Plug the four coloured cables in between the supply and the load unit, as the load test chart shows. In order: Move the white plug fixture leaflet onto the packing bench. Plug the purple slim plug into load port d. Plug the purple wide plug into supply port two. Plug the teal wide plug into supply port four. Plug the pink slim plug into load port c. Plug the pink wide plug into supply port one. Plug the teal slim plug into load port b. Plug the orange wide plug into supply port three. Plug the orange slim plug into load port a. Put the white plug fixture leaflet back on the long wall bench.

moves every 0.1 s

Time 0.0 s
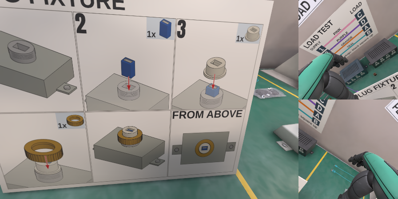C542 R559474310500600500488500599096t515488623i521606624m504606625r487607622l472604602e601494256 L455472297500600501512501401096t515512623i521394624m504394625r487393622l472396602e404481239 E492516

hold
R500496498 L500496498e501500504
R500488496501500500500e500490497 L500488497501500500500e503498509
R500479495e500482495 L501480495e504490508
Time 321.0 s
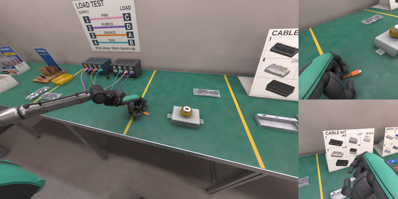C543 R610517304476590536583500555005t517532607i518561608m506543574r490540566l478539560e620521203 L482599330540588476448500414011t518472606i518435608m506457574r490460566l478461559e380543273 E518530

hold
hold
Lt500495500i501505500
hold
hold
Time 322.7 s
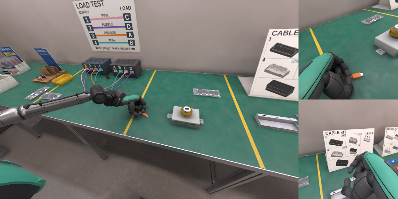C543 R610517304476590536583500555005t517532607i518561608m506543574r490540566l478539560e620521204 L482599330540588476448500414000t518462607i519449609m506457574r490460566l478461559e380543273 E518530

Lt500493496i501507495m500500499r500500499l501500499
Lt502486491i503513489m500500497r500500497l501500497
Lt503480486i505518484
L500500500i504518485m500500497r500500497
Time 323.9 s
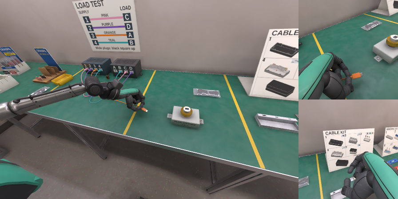C543 R610517304476590536583500555005t517532607i518561608m506543574r490540566l478539560e620521203 L482589330540588476448500414000t518462607i519449608m506456564r490459557l478459552e380541272 E518530

Lm500499498l500499499
Lr500499499l500499499
Lr500499499
Lm500499500
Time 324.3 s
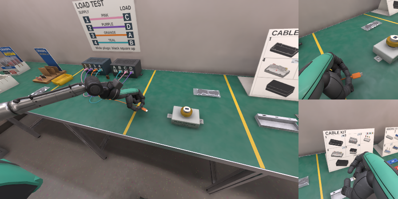C543 R610517304476590536583500555005t517532607i518561608m506543574r490540566l478539560e620521204 L482589330540588476448500414000t518462607i519449608m506455563r490458556l478458551e380541272 E518530

L501500500r499499499
hold
hold
hold
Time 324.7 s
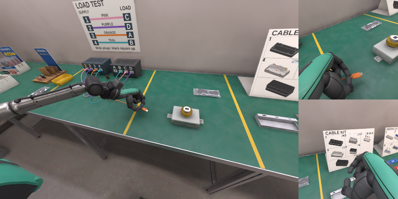C543 R610517304476590536583500555005t517532607i518561608m506543574r490540566l478539560e620521203 L482589330540588476448500414000t518462607i519449608m506455563r489457555l478458551e380541272 E518530

L499496504500498500500
L498491509500496500500
L496484516500493500500
L493479522500489500500
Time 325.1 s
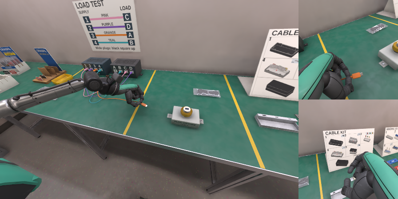C543 R610517304476590536583500555005t517532607i518561608m506543574r490540566l478539560e620521203 L481584335542588479455500411000t518462607i519449608m506455563r489457555l478458551e380541273 E518530

L489478527500486500500
L485480527500484500500
L480487525500483500500
L476493521500482500500
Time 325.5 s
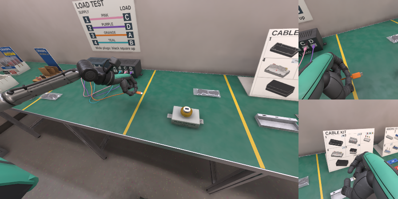C543 R610517304476590536583500555005t517532607i518561608m506543574r490540566l478539560e620521203 L474578346546588489477500403000t518462607i519449608m506455563r489457555l478458551e380539273 E518530

L473497520500481500500
L473499520501481500500
L474500521501482500500
L475500522500482500500
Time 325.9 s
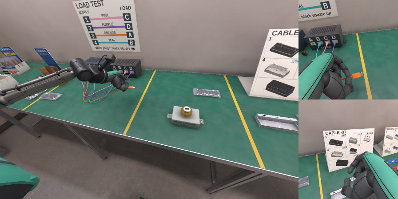C543 R610517304476590536583500555005t517532607i518561608m506543574r490540566l478539560e620521204 L463577356548588502504500400000t518462607i519449608m506455563r489457555l478458551e379538271 E518530

L475500523500481500500
L475500524500481500500
L476500525500482501500t501490494i502510493
L476500527500482501500
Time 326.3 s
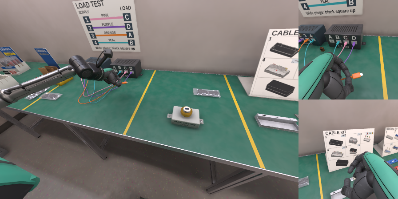C543 R610517304476590536583500555005t517532607i518561608m506543574r490540566l478539560e620521204 L453577367546588514530499405000t518461607i519449608m506455563r489457555l478458551e380539272 E518530

L476499528501481500500t501489493i502511492
L477499528501481500500t502487492i503513490e508503512
L477500528501482500500t502485491i503514489e511505515
L477499529501482500500t502483489i503516487e512507515
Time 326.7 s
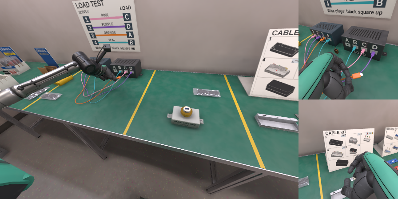C543 R610517304476590536583500555005t517532607i518561608m506543574r490540566l478539560e620521204 L443577379541587526554500416000t518461606i519450608m506455563r489457555l478458551e383541277 E518530

L477501528500481500500t503482488i504517486
L477499528500481500500t503481487i504518485
L478500528500482501500
L478501528501482501500
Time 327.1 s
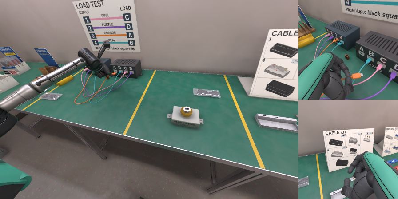C543 R610517305476590536583500555005t517532607i518561608m506543574r490540566l478539560e620521204 L434577390534588534572499431000t518461606i519450608m506455563r489457555l478458551e389544284 E518530

L479506527501481501500
L481512526501482500500
L486516524501484500500
L490518522501487500500
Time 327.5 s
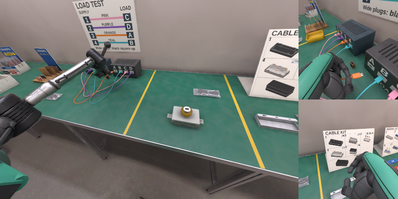C543 R610517304476590536583500555005t517532607i518561608m506543574r490540566l478539560e620521203 L425583403523587543588499453000t518461606i520450608m506455563r489457555l478458551e399548291 E518530

L496515519500492501500
L500511516500495501500
L502506512
L502503508
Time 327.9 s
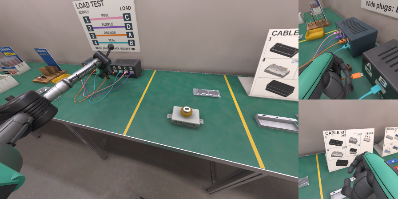C543 R610517304476590536583500555005t517532607i518561608m506543574r490540566l478539560e620521203 L425587409520588544591500459000t518461606i520450608m506455563r489457555l478458551e407550297 E518530

L501500504t502484491i503515489m500500499
Lt501489493i502511492r500499499l500500499
Lt501491495i502509494
Lr500499500
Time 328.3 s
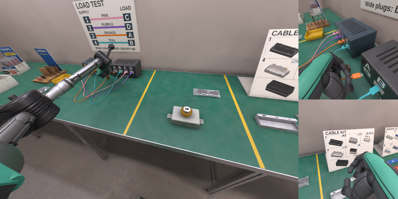C543 R610517305476590536583500555005t517532607i518561608m506543574r490540566l478539560e620521203 L425587410520587544591500459000t517461607i519450608m506455562r490457555l478458550e408550297 E518530

Ll501500501
hold
hold
Lm500500501
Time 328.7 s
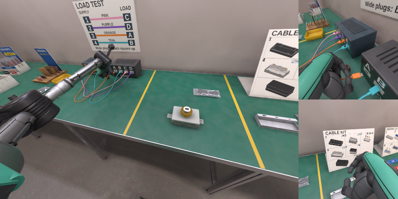C543 R610517305476590536583500555005t517532607i518561608m506543574r490540566l478539560e620521203 L425587410520587544591500459000t517461607i519450608m506455562r490456556l478458551e408550297 E518530

hold
Li502510493
hold
hold
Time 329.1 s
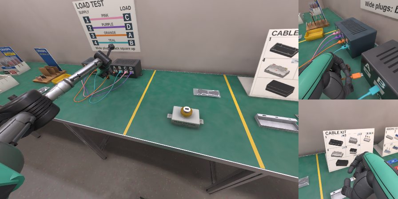C543 R610517304476590536583500555005t517532607i518561608m506543574r490540566l478539560e620521203 L425587410520587544591500459000t518461607i520450608m506455563r490456556l478458551e408550297 E518530

L501499502501500500500
L502499506502499500500
L503499507
L503499506501499500500
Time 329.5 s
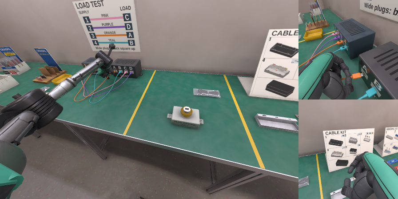C543 R610517304476590536583500555005t517532607i518561608m506543574r490540566l478539560e620521203 L426587412520587546592500460000t518461607i520450608m506455563r490456556l478458551e410550298 E518530

L503499505500497499500
L503500503500495500500
L504500502500492500500
L505500501500489500500t501488493i502511491
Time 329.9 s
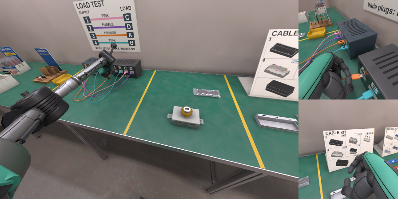C543 R610517305476590536583500555005t517532607i518561608m506543574r490540566l478539560e620521204 L427587413516587547595500468000t518461607i520450608m506455563r490456556l478458551e415550301 E518530

L506499501500488500500t502486492i503513490
L507499501501488500500t502485491i503515489
L505500501500491500500t503483489i504516487
L504500502500496500500t503482488i504518486
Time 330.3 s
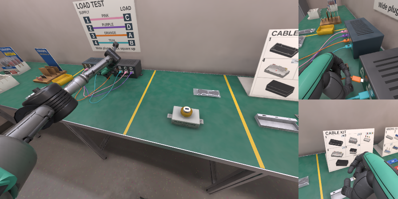C543 R610517305476590537583500555005t517532607i518561608m506543574r490540566l478539560e620521204 L428587413509587549598500482000t517461606i519449608m506455563r490456556l478458551e421549303 E518530

Lt503481487i504518485
hold
hold
hold
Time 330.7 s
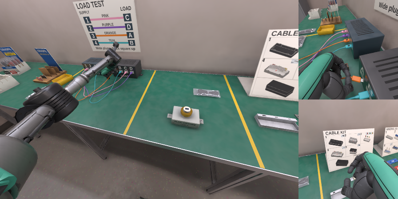C543 R610517305476590537583500555005t517532607i518561608m506543574r490540566l478539560e620521204 L428587413509586549598500482000t517461606i519449608m506455563r490456556l478458551e422549303 E518530

hold
hold
L502500499e496497500
L500500496500501500500
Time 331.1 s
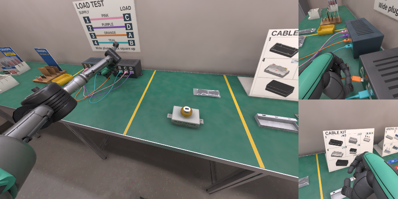C543 R610517304476590536583500555005t517532607i518561608m506543574r490540566l478539560e620521204 L428586412509586550598500482000t517461606i519450608m506455563r490456556l478458551e421548303 E518530

L497501495500505500500i504518485
L494500495500511500500
L492500496500515500500t503483489i504517487
L493499497500516500500t502487492i503513490m500500499
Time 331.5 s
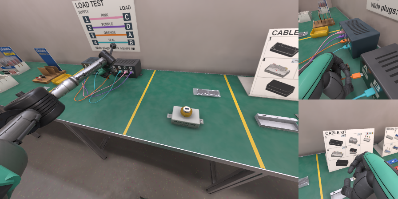C543 R610517304476590536583500555005t517532607i518561608m506543574r490540566l478539560e620521204 L426587410517586548594500466000t517461606i519450608m506455563r490456556l478458551e412549299 E518530

L496500499500510500500t501491495i502510494r500500499l500500499
L498500500500504500500
L500500500i502510493
Ll500500501
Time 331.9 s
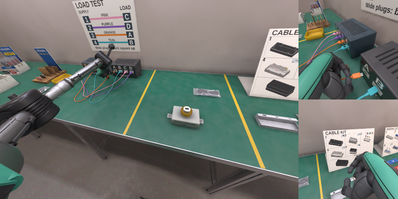C543 R610517304476590536583500555005t517532607i518561608m506543574r490540566l478539560e620521203 L426587410520586546592500460000t517461607i519449609m506455562r490456555l478458550e408549297 E518530

Lr500500501
Lm500500501
hold
hold
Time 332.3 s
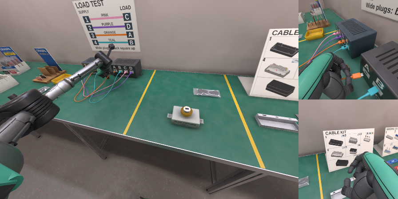C543 R610517304476590536583500555005t517532607i518561608m506543574r490540566l478539560e620521203 L426587410520586546592500460000t518461607i520449609m506455563r490456556l477458551e408549297 E518530

L500499500499500500500
L500499499498499500500
L500499499497498501500
L501500499496497501500
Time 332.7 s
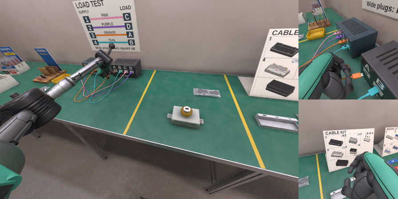C543 R610517304476590536583500555005t517532607i518561608m506543574r490540566l478539560e620521204 L426587410518588544593500462000t518461607i520449609m506455563r490456556l478458551e410549298 E518530

L501500499496497501500
hold
hold
hold
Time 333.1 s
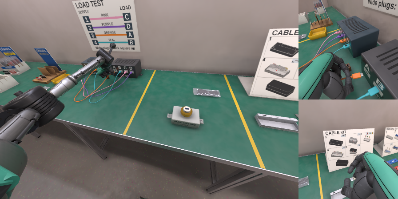C543 R610517304476590536583500555005t517532607i518561608m506543574r490540566l478539560e620521203 L426587410517589542593499464000t518461607i520449609m506455563r490456556l478458551e412549299 E518530

hold
hold
hold
L501500503500500501500
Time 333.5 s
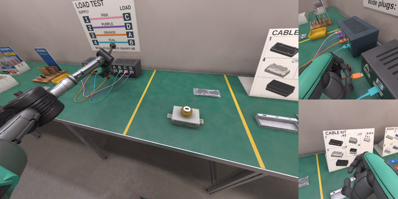C543 R610517304476590536583500555005t517532607i518561608m506543574r490540566l478539560e620521203 L426587410517589542593500464000t518461607i520449609m506455563r490456556l478458551e412549299 E518530

L501499507
L502499508
L501499506
L502499504500497500500
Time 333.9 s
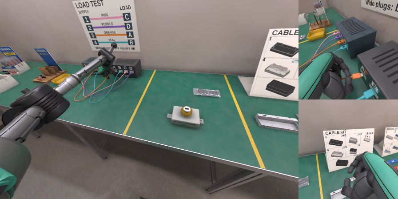C543 R610517304476590536583500555005t517532607i518561608m506543574r490540566l478539560e620521203 L426587413516590542593500464000t518461607i520449609m506455563r490456556l478458551e416548301 E518530

L503499502501494500500
L505500501501491500500t501489494i502511492
L505500501500488500500t501487493i502512491
L506500501500487500500t501489494i502511492
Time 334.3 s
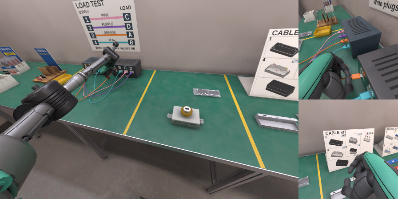C543 R610517304476590536583500555005t517532607i518561608m506543574r490540566l478539560e620521204 L427587413510589544598500478000t517461607i519449609m506455563r490456556l478458551e422547304 E518530

L506499501500489500500t502488493i503512491
L505500501500493500500t502486491i503514489
L503500501t503484490i504516488
Lt503482488i504517486
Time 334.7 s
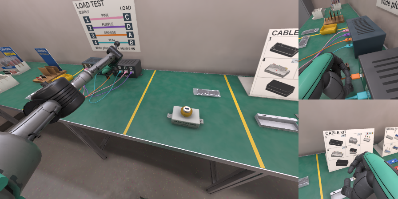C543 R610517304476590536583500555005t517532607i518561608m506543574r490540566l478539560e620521204 L428587413506589545599500487000t517461607i519449608m506455563r490456556l478458551e428546305 E518530

Lt503481487i504518485
hold
L503501504501498500500
L504501506502496500500
L505501507502496499500
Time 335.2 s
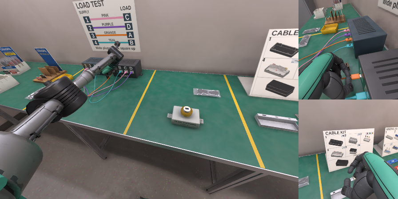C543 R610517304476590537583500555005t517532607i518561608m506543574r490540566l478539560e620521204 L428587414504589546599500490000t517461606i519449608m506455563r490456556l478458551e430546306 E518530

L505501508502497499500
L504501506501498500500
hold
hold
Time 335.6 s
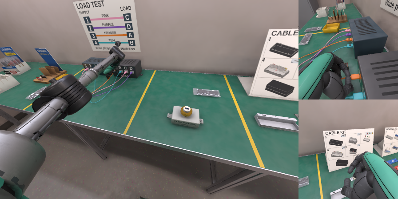C543 R610517304476590537583499555005t517532607i518561608m506543574r490540566l478539560e620521204 L429587415503588547600500493000t517461606i519449608m506455563r490456556l478458551e434545307 E518530

hold
R500501504499498500500 L502501504
R499501506498496500500 L502501503t502487491i503512490m500500502r500501501l501501502
R497501508497492500500 L501500502t501497497i500500497m500501503r500503504
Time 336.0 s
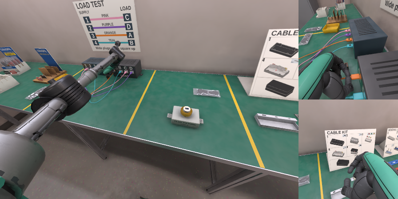C543 R609517305475591534581500559005t517532607i518561608m506543574r490540566l478539560e620521205 L429587415503588548600500493000t517461606i519449608m506455564r490457557l478458552e433545307 E518530

R496501509496489500500 L501500502t500505500i499491499m500501509r500502506l501503507
R495501511495486500500 L500499501t501507501i499490500m500501506l500502504
R495501512494484499500 L499497499t501508502i499491501r500500503
R494501512494483499500 L498494497t502508502i499496501m500500502r500500502l501500502
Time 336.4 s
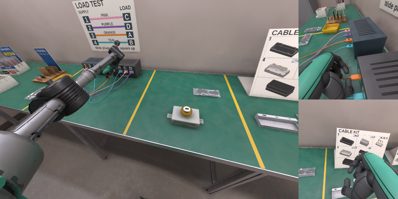C543 R607518309470593521567505574005t517532607i518561608m506543574r490540566l478539560e619519210 L429586414504588548600500493004t517466606i518438608m506456570r490459562l478461556e431545306 E518530

R493500512494483498500 L498489495m500500502r500500502l501500502
R493500512494483498500 L497482490t500501500i500501500m500500502r500500502
R492501511494483498500 L496475485500501500500t500498500m500500502r500500502l500500502e472495494
R492501511494483497500 L497469479499504500500m500500502
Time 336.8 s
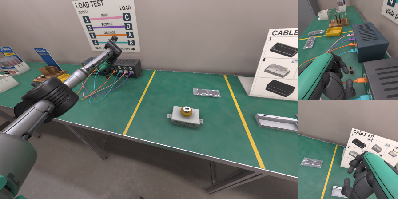C543 R604518313469595504547511588005t517532607i518561608m506543574r490540566l478539560e617517218 L427578409504588548600500492006t518469607i518439608m506456573r490459565l478461559e423545304 E518530

R492500511495483496500 L500465475499508500500t500498500r500501501
R493501512495483496500 L504464473499512500500r500501501
R493501512495483496500 L507464473499515500500
R492501511495483496500 L511465472499517500500
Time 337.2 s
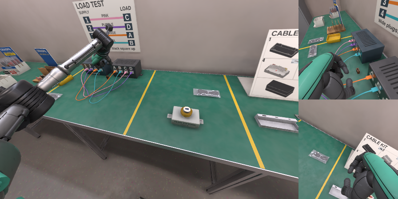C543 R601519318476596489524516596005t517532607i518561608m506543574r490540566l478539560e613515228 L430563398512588546597500474004t518467607i518439608m506456574r490460566l478461560e408543299 E518530

R492501511496483496500 L513466471499519500500
R492500511496483495500e488491518 L514468471498519500500e483496490
R491500511497483494500 L514468471498519500500e478489485
R491500511497483494500 L514469470499519500500e477486484
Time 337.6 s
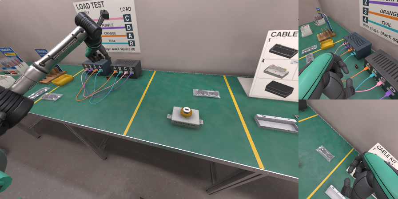C543 R598520323487597479501521598005t517532607i518561608m506543574r490540566l478539560e608512236 L436550386522589540586501450004t518467607i518439608m506456574r490460566l478461560e398540293 E518530

R492503511497483494500 L514470470499519500500e480488485
R492500511498483494500 L515469471498520500500
R492500510498483494500 L515468471498520500500
R492500509498485495500 L515468470499519500500
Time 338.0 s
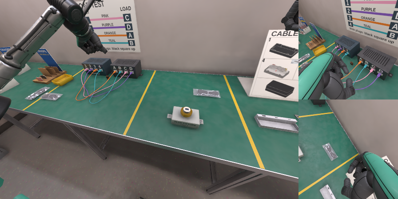C543 R595520327501597474479526594005t517532607i518561608m506543574r490540566l478539560e602510244 L442537374532589531570501428004t518467607i518439608m506456574r490460566l478461560e391536287 E518530

R493500508499487495500 L515469470499519500500
R495501505499491496500 L515468471499519500500
R497500503500494498500 L514469472499519500500
L513472474499517500500
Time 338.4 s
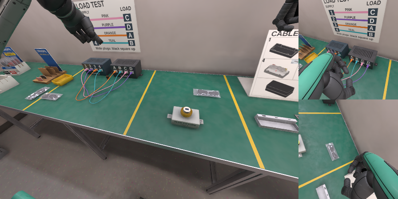C543 R593520329509596474469528591005t517532607i518561608m506543574r490540566l478539560e598508248 L449524361538590521548500412004t518467607i518439608m506456574r490460566l478461560e389533285 E518530

R500500500500499500500 L511476478499515500500
R500500500 L509483484500511500500
L505489490500507500500
L502495495
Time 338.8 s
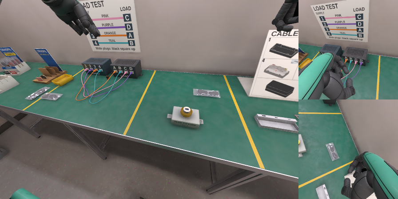C543 R593521329509596473468528591005t517532607i518561608m506543574r490540566l478539560e597508249 L452518355540590516536500407004t518467607i518439608m506456574r490460566l478461560e389531285 E518530

hold
hold
L500499500
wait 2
E492500
E471498
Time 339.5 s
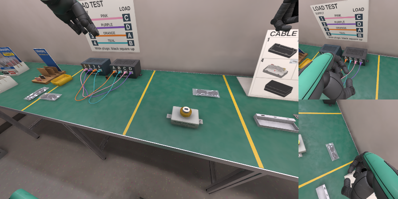C543 R592521330509596474467528590005t517532607i518561608m506543574r490540566l478539560e597508250 L450518354540590516537500407004t518467607i518439608m506456574r490460566l478461560e388531283 E518530

E444496
E429495
E435496
hold
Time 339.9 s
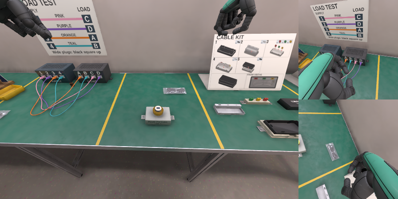C543 R562521351516596477445528579005t517532607i518561608m506543574r490540566l478539560e587509274 L418518338535590526559500419004t518467607i518439608m506456574r490460566l478461560e376531254 E503529

hold
hold
hold
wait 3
B499500498
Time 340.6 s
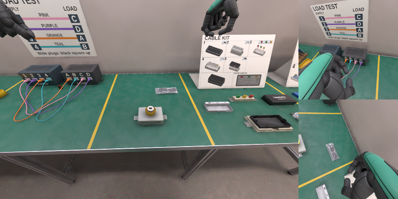C543 R556521353516596477442528577005t517532607i518561608m506543574r490540566l478539560e585509278 L414518335534590527563500422004t518467607i518439608m506456574r490460566l478461560e375531249 E500529

B493503492
B483507481
B473513469
B464517458
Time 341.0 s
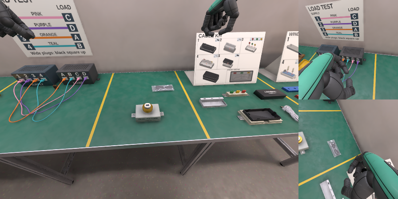C543 R556521353516596477442528576005t517532607i518561608m506543574r490540566l478539560e584509277 L414518335534590527563500422004t518467607i518439608m506456574r490460566l478461560e375531248 E500529

B456521448
B449525440
B445528434
B441530430
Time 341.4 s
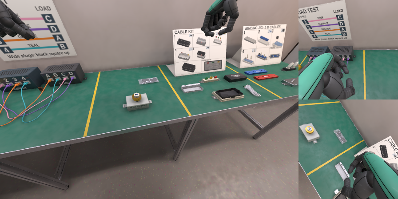C543 R556521353516596477442528577005t517532607i518561608m506543574r490540566l478539560e584509278 L414518335534590527562500422004t518467607i518439608m506456574r490460566l478461560e375531249 E500529

B439531428
B438531427
B440530428
B443529432
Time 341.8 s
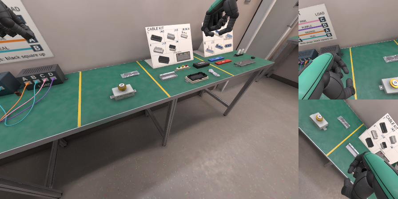C543 R556521353516596478442528577005t517532607i518561608m506543574r490540566l478539560e584509278 L414518335534590527563500422004t518467607i518439608m506456574r490460566l478461560e375531249 E500529

B448526439
B455522446
B462518455
B470514465
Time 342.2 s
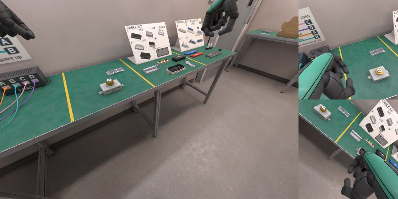C543 R556521353516596478442528577005t517532607i518561608m506543574r490540566l478539560e585509279 L414518335534590528563500422004t518467607i518439608m506456574r490460566l478461560e375532249 E500529

B480509477
B491504489
B497500495
B496497492
